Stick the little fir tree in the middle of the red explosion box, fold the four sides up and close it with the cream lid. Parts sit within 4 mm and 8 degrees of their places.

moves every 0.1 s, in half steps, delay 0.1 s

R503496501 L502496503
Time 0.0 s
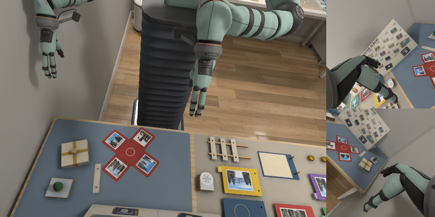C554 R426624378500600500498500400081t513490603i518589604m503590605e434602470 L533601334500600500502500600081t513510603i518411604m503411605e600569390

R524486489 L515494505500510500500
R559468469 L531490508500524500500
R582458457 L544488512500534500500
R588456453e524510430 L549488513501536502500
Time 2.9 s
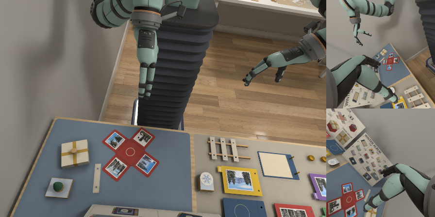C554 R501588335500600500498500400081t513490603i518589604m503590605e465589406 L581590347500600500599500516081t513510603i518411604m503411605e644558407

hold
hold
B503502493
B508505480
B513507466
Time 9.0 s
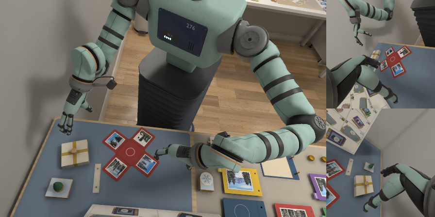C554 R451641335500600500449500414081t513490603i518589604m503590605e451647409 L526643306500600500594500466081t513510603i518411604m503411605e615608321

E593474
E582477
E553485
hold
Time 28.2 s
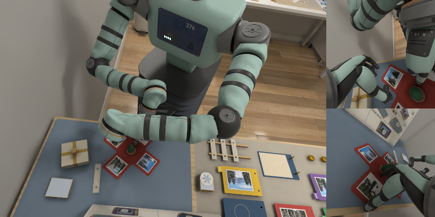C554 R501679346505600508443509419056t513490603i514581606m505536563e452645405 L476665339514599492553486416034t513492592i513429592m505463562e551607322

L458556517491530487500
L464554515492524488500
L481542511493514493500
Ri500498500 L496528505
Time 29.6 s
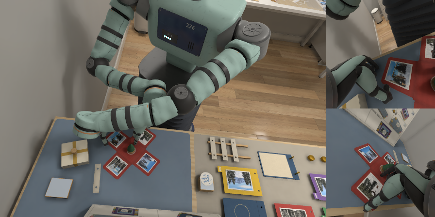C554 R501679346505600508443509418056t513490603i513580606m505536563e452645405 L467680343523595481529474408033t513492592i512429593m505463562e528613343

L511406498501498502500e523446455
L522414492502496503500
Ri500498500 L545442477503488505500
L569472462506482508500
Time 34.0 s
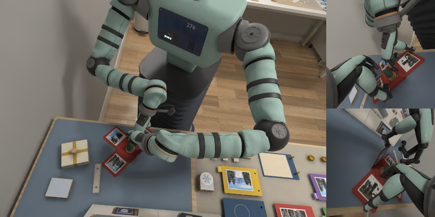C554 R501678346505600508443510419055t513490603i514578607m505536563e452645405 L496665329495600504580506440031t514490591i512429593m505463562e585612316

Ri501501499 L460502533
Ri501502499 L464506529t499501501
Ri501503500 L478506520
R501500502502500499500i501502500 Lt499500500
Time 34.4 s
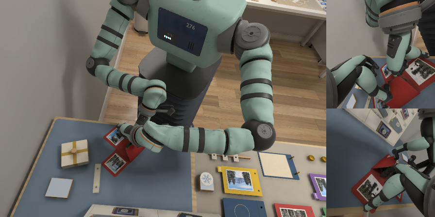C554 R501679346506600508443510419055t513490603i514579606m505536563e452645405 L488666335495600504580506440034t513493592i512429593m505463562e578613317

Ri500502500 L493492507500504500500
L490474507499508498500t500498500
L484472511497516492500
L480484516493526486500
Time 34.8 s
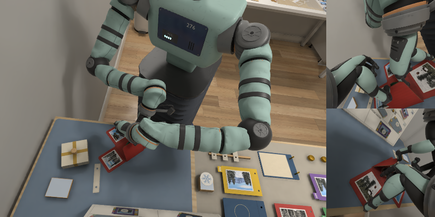C554 R501679346506600508442510419056t513490603i514579606m505536563e452645405 L486663336497600503577505437033t513492592i512429593m505463562e574611317

Ri500502499 L474496518490530485500
L471500518490532485500
R501502502 L471506518490532482500
L469516519490532482500
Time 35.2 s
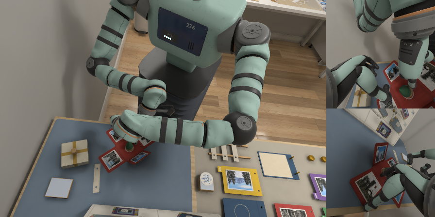C554 R501679346506599508443510419056t513490603i514580605m505536563e452645405 L481663339507600497563493422033t513492592i512429593m505463562e562608318

Ri500500501 L464530518490532485500
Ri500499501 L459546518490530485500
L458556520490528485500
L461558517491528487500
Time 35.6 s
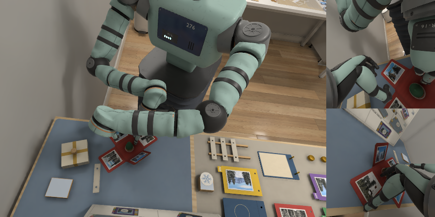C554 R501679346506600508443510419056t513490603i513580606m505536563e453645405 L473670342518598488541481411033t513492592i512429593m505463562e543609328

L475546513493518493500
Ri500501500 L490532507496506498500
L501518502
Ri499501499
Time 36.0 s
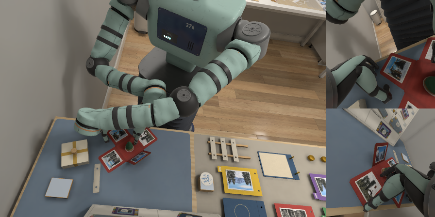C554 R501679346506600508443510419056t513490603i514580606m505536563e453645405 L468680345523596481526475407033t513492592i512429593m505463562e530613341

Ri499502499
Ri500502499
Li501500500
hold
Ri500501500
hold
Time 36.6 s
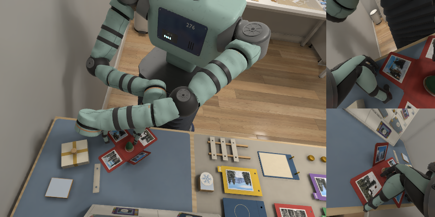C554 R501679346506600508443510419056t513490603i513580606m505536563e452645405 L468681345522596481527475407033t513492592i513430592m505463562e530614342

Ri499500500
Li500500501
Li499500501
Ri500499500
hold
hold
Ri500498501
Li500499501
Ri500498501
Ri500498500 Li500499500
hold
Ri500499500
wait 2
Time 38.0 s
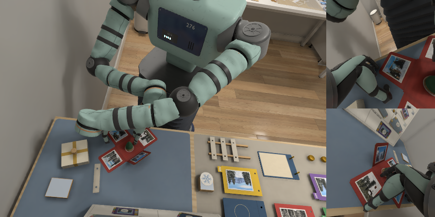C554 R501679346506600508443510419056t513490603i513580606m505536563e452645405 L468681345522596481527475407033t513492592i513430592m505463562e530614341

Li499499501
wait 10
Li500498501
Ri499499500
hold
hold
hold
hold
hold
hold
Li499498500
Ri500499500
hold
hold
hold
hold
Ri500499500 Li500499501
hold
hold
Ri500498501
hold
hold
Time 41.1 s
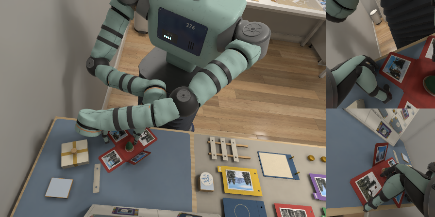C554 R501679346506600508443510419056t513490603i513580606m505536563e452645405 L468681345522596481527475407033t513492592i513429592m505463562e530614341

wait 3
Ri500499500
hold
Ri501500500
hold
hold
R501500502i500501500 L502496503497504499500i499498501
L503490505497508499500
L505490511500514500500
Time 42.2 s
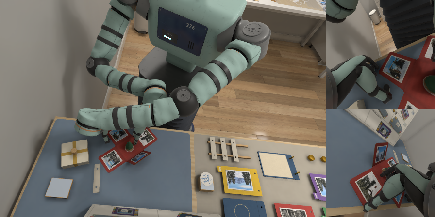C554 R501679346506600508443510419056t513490603i513580606m505536563e453645405 L468680345522595479524474406033t513492592i512428593m505463562e530613341

Ri500501499 L507492514500520500500i500501500
Ri500502499 L509494516500522500500i501501499
L507496514500522500500
L508502512500518500500
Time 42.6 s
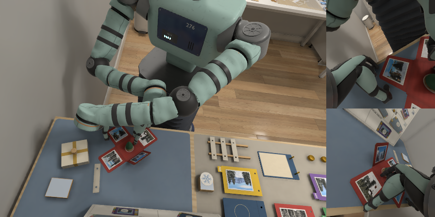C554 R501679346506599508443510419056t513490603i513581605m505536563e453645405 L469680348518595476509474404033t513492592i513429593m505463562e530613342

Ri500501500 L506508508500510500500
L505506504500504500500i500501500
Ri499500500 L503502501500502500500
Ri500499500 L503500501
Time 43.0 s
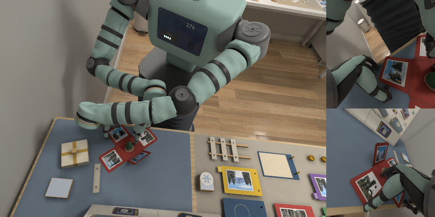C554 R501679346506599508443510419056t513490603i513581606m505536563e453645405 L469681349517595475503474403033t513492592i513430592m505463562e529614343

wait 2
Ri500499500
Ri500498501
Li499499501
Ri500497501
hold
Ri500498500
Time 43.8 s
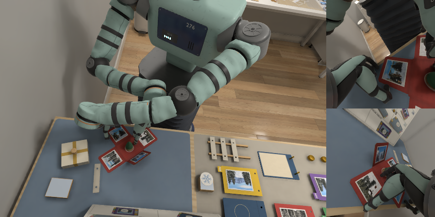C554 R501679346506599508443510419056t513490603i513580606m505536563e453645405 L469681349517595476503475403033t513492592i513430592m505463562e529614343

hold
hold
hold
hold
Li500498501
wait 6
Ri499497500
hold
hold
Ri500497501
hold
hold
hold
hold
Ri501498500
L508500494i500498501e501494494
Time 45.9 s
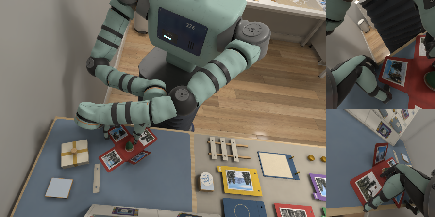C554 R501679346506600508443510419055t513490603i513579606m505536563e453645405 L469681349517595476503475403033t513492592i513430592m505463562e529614343

L512500489
R501500502 L512500489
L510500493
L507496495
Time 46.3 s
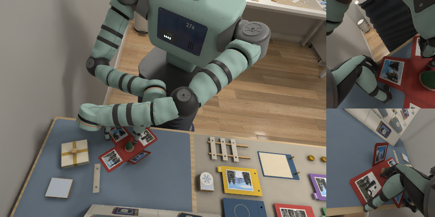C554 R501679346506599508443510419055t513490603i513579606m505536563e452645405 L471681347517596476504475403033t513492592i513428592m505463562e530613341

L505490497
L507484495
L507476495500500500500i501502501
L510470493505500507500i501504500
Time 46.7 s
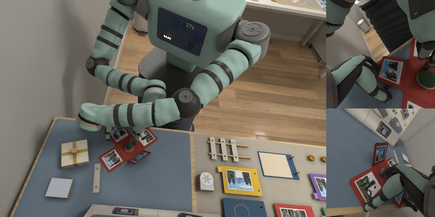C554 R501679346506599508443510419055t513490603i514579606m505536563e452645405 L472679347517595476504475403035t513492592i512426593m505463562e532612339

Ri499498501 L514470488510498510500
Ri499497501 L516470484512498514500i501505499
L517470483513500515500
Ri499498500 L521472481513500515500i501505499
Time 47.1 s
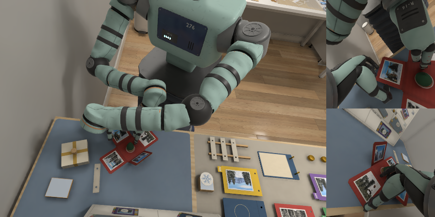C554 R501678346506600508443510419055t513490603i514578607m505536563e452645405 L474672344507598484507483402034t513492592i512428593m505463562e540611331

Ri499499500 L521476478512500514500
Ri499500500 L522474475508500509500i500501500
Ri499501500 L525474473i500498500
Ri499501499 L529476468
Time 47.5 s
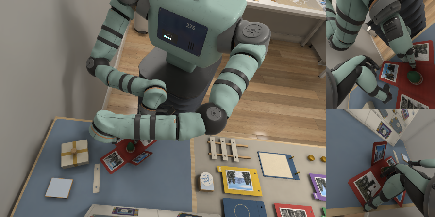C554 R501678346506600508443510419055t513490603i513578607m505536563e452645405 L479667338500599490508490401032t513492592i513431593m505463562e549610325

Ri499502499 L533482463
Ri499502499 L533490460
L533498460
Ri500502500 L533506463
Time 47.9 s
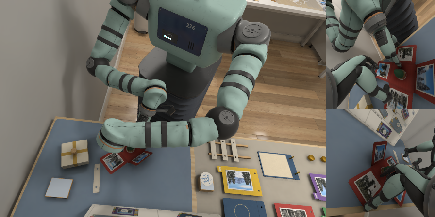C554 R501679346506599508443510419055t513490603i513579606m505536563e452645405 L486665329500599490508490401033t513492592i513430592m505463562e555609321

L527512469
L517508483
L507498495
L505478497499494498500
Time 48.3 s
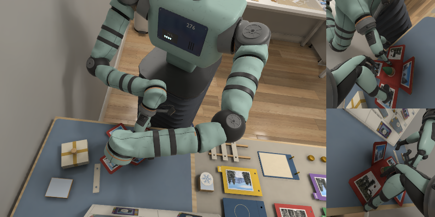C554 R501678346506599508443510419055t513490603i513579606m505536563e452645405 L490667325500599490508490401033t513492592i513430592m505463562e558610320

L510464493500488500500
Ri500503499 L521472485500478500500e535480483
L533486477500468500500
L536490475500464500500
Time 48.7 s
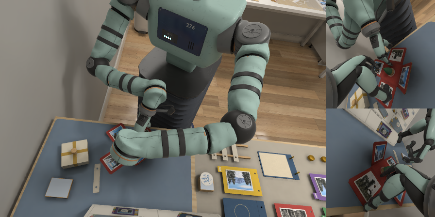C554 R501679346506599508443510419056t513490603i513579606m505536563e453645405 L494662321502599489524489404033t513492592i513430592m505463562e566606317

L536490475502464499500
L536490475502464499500
L536492475500464500500
L536492475500464500500
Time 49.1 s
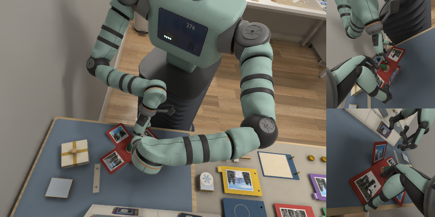C554 R501679346506599508443510419056t513490603i513580606m505536563e453645405 L502660316505599491547490412033t513492592i513430592m505463562e576605315

Ri500501500 L533492477500466500500
L520492486500480500500
hold
hold
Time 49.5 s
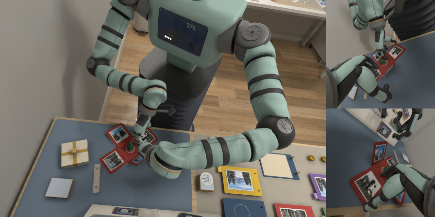C554 R501679346506599508443510419056t513490603i513580606m505536563e452645405 L507659312506599492563490423033t513492592i513430592m505463562e586604314

hold
Ri501500500 L499498503
hold
hold
L501498502
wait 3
Ri500499500
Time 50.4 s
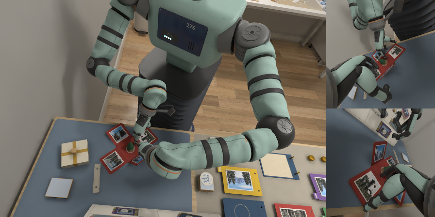C554 R501679346506599508443510419056t513490603i513579606m505536563e453645405 L507659312506599492563490423033t513492592i513430592m505463562e586604314

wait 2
R499494503i500499501 L471502535498510497500
R499490503500502500500i500498501 L445508568497520492500
R505492504500512500500i500505500 L434506580496524491500
R512496504500524500500i500509498 L432504581496524491500
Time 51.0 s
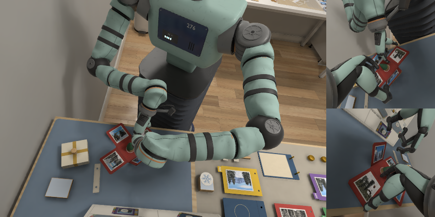C554 R502678346506599508439510421056t513490603i513580606m505536563e454646405 L498661323510599489552485416033t513492592i513430592m505463562e574605315

R515496504500530500500i500509498 L433504583496524491500
R516498506500528500500e546520503 L436506580497526492500e404496527
R511502505500518500500i500503499 L440514571497526492500e406500536
R504506502 L441524558494526492500
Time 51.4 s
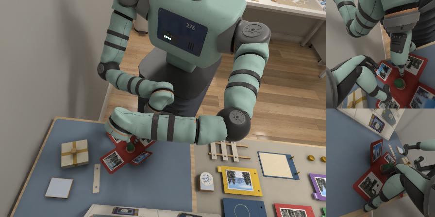C554 R505678346508599508426511434060t513490603i513588604m505536563e464651406 L483664340515598484534480408033t513492592i513430592m505463562e553605321

L445542543494526492500
L450554530496526491500
L457556522497526492500
L465552517497522495500
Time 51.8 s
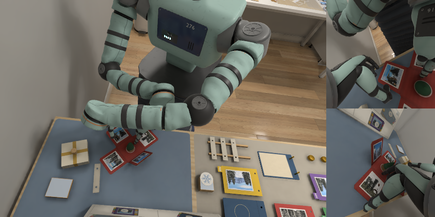C554 R504679346508599507425511434060t513490603i513589604m505536563e464650406 L472675347518596479513476404033t513492592i513430592m505463562e534610335

L482542510496512498500
L498528504
L503512501
hold
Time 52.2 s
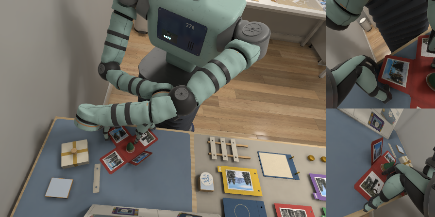C554 R504679346508599507426511434060t513490603i513589604m505536563e463650406 L469681348519595477507475403033t513492592i513430592m505463562e529614343

Ri499501500
hold
L503500498
R501498502 L514500488498502501500
R501500502 L521498481i499499502
L516494484
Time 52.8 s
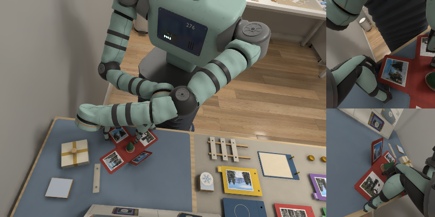C554 R504679346508599507426511434060t512490603i512588604m505536563e463650406 L471681346518595476506474404033t513492592i513430592m505463562e531614340

L509490492
L505484497
Ri501502499 L504476499i500500499
L508472497505498507500i501501499
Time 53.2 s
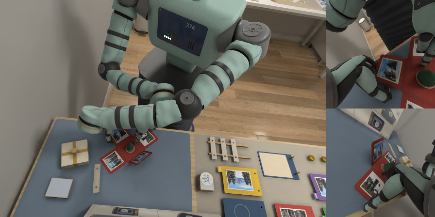C554 R504679346508599507426511434060t512490603i512588604m505536563e463650406 L472679345517595476506474404033t513492592i512429594m505463562e533612338

L510472493510498510500
L512470489512500514500
L514470488513500515500
L517472486513498515500
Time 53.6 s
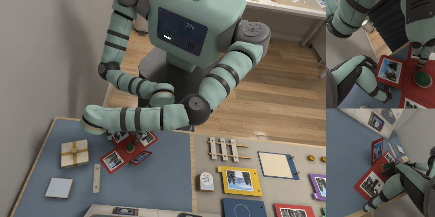C554 R504679346508599507426510434060t512490603i513588604m505536563e463650406 L473674343511598481509480402033t513492592i513429593m505463562e538612332

Ri501503499 L517474483512498514500
L521474481508500509500
Ri501503499 L525474476i499500500e524484479
L530476470
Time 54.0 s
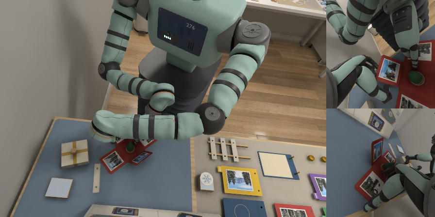C554 R504679346508599507425510434060t512490603i513589604m505536563e463650406 L477668340501599489511489401033t513492592i513429593m505463562e547612326

L532480466
Ri500502499 L534488462
Ri500502499 L535496463
L534506464
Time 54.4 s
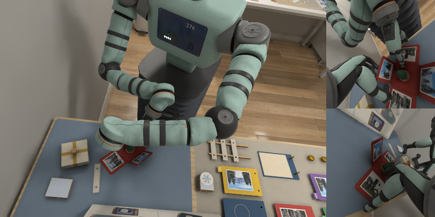C554 R504679346508599507426511434061t512490603i513589604m505536563e463651406 L485665331501599490511490401033t513492592i512429593m505463562e556609321

L529512468
L517508483
L507496495
L506478498499494498500
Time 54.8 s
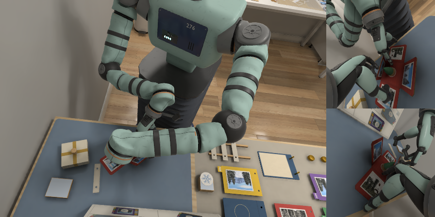C554 R504679346508599507425510434060t512490603i513589604m505536563e463651406 L490667325501599490511490401033t513492592i512429593m505463562e559610320

L511464495500488500500
L524472486500478500500
L534484479500468500500
L537490477500464500500
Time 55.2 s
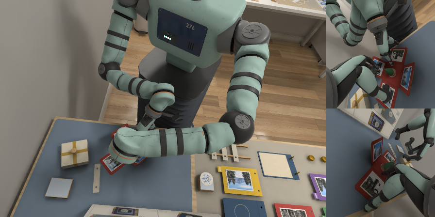C554 R504679346508599507426511434060t512490603i513589604m505536563e463651406 L493662323502599489524489403033t513492592i512429593m505463562e567607317

L537490477500464500500
L536492478500464500500
L536490478500464500500
L537490477502464499500
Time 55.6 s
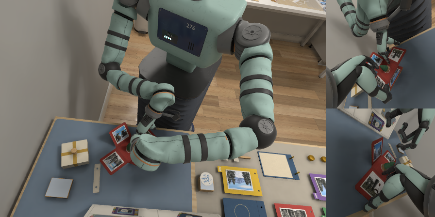C554 R504679346508599507425510434060t512490603i513589604m505536563e463651406 L501660318505599490547489412033t513492592i512429593m505463562e577606315

L533492477502466499500
L520494486500480500500
L508496497
Ri500502499
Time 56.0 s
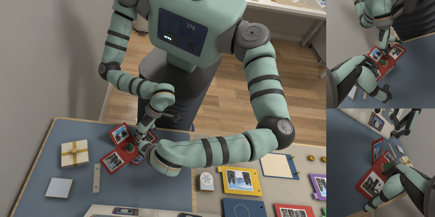C554 R505679346508599507425510434060t512490603i513589604m505536563e463651406 L508659313507599492565489425033t513492592i512429593m505463562e587604314

Ri500502498 L498496504500500500500
Ri500502498
Ri500503498
hold
hold
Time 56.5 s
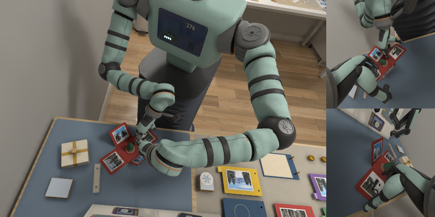C554 R504679346508599507425510434061t512490603i513590604m505536563e463651406 L507659313507599492565489425033t513492592i512429593m505463562e588604314

Ri501504498
Ri501504498
Ri501504498
Ri500504498
Lt500504504i500494502m500499506
Ri500504497 Lt501515508i501480503m499489521
Ri501504497 Lt501526505i503469499m498458534
Ri501504497 Lt500532495i505470495m499439525
Ri501504497 Lt499525490m500442507
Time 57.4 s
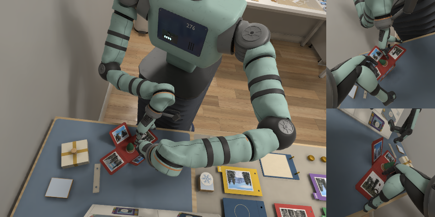C554 R505679346508599507426511434061t512490603i513590603m505536563e463651406 L507659313507599492565489425081t514517599i515399594m503428597e587604314

Li503491496m500465495
Lm500482493
Ri500504497 Lt500502497
R499496503t500508501i500498500 L501500502m500496498
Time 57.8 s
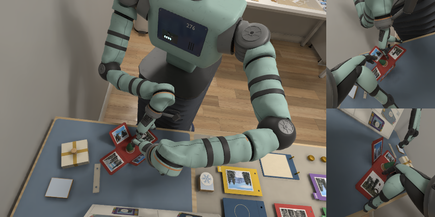C554 R505679346508599507425511434061t512490603i513591603m505536563e463651406 L507659313507599492565489425081t513531590i518390590m503391591e587604314

R499486503t501511498i500491501 L501510502500498500500
R501478502498500501500t500513493i500487496 L501518502500496500500e498506501
R505484504495500503500t500512488i500489493 L502522503500496500500
R509494506493500507500t500504494i500491489 L502526503
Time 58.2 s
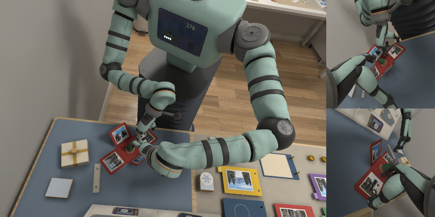C554 R505677346507600506425510434041t513503600i513578603m505536563e465651406 L508662313507599492567490426081t513531589i518390590m503389591e588605314

R510502508491498508500t500503494i500496494 L501532504
R511506509491498508500t500501498 L499536503
R513506508492498510500t500506497i500496501m500500499 L499538503
R513506508492498510500t500500499i500499498 L499538503
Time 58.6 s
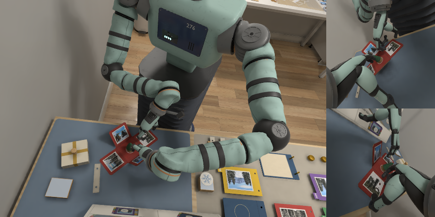C554 R507678347499600500426499433032t513509593i513571595m505536563e467652406 L508672313507599492567490427081t513531589i518390590m503389591e587611316

R510508508491498508500t500503500i500496499e508506504 L499538503
R507512507495500506500t500498500i500501498e506506505 L499536503
R503516505497500502500e497498499 L499530503
R499516503 L499522503
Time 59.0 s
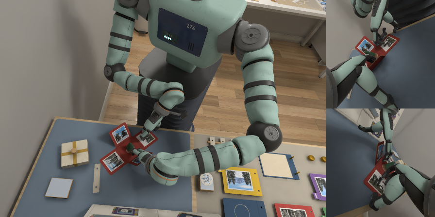C554 R509681348495600495427493432032t513509592i513570593m505536562e468653407 L508680313507599493567490427081t513531589i518390590m503389591e586616317

R498508501 L499510503
hold
hold
R491500494
